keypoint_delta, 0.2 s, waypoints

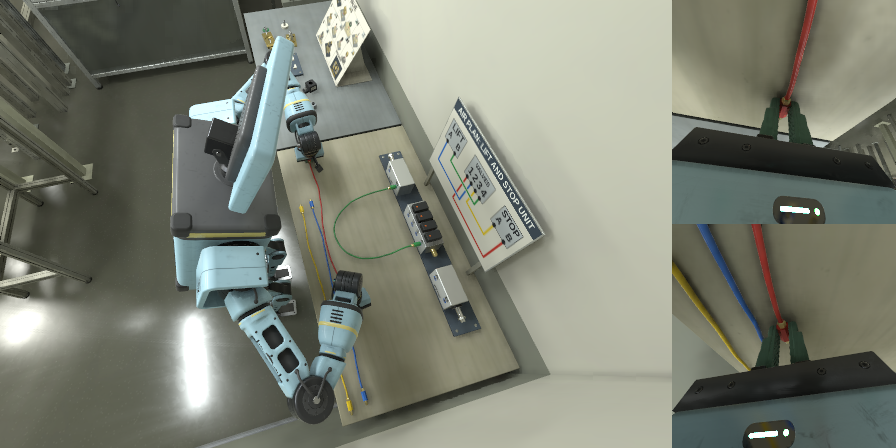R 75 1067 158, 13 94 -33, 92 1 39, 14. L -104 1067 818, -9 93 35, -97 1 -26, 14. Base. Camera 1084, 1 90 43, 100 -1 0

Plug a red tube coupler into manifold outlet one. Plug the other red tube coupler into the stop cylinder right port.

R500500500513500506487500495 L500500500514499504487500496 B500500500
